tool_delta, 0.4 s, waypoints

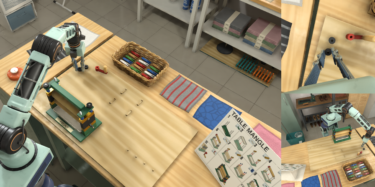R -317 1201 1117, 1 100 0, 99 -1 -12, 26. Base. Camera 1253, 3 79 61, 100 -3 0

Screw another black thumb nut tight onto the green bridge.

R458491403500499482490 B500500500
